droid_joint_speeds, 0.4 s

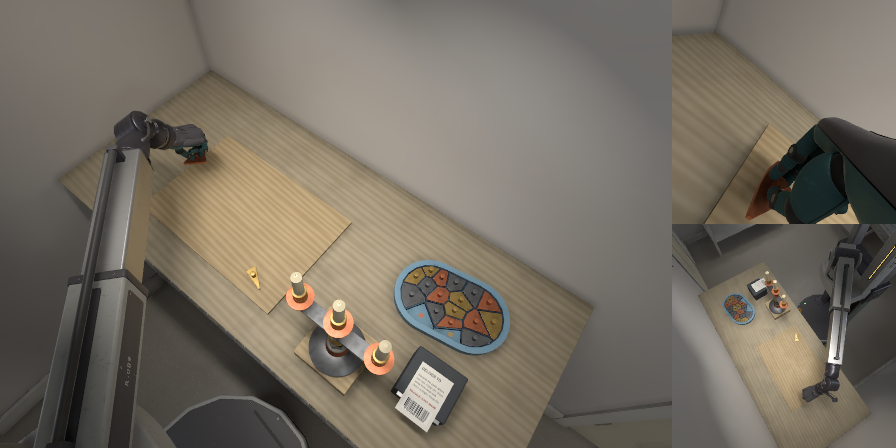R joints -57 86 272 -31 -63 59, 572 657 82, 0 0 -100, 99 11 0, 6, tips 15 35 122, 24 54 121, 6 57 123, -8 30 73, -18 32 65. Torso joints 695. Base. Camera 364 -147 971, 34 35 -87, 73 -68 1

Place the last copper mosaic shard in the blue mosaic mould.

[0.25, 0.24, -0.025, 0.30, 0.05, -0.69, 1.00, 0.000, 0.000, 0.000, 0.000, 0.000, 0.000, 0.000, 0.000, 0.000, 0.000, 0.000, 0.000, 0.000, 0.000, 0.000, 0.000, 0.000, 0.000, 0.000]
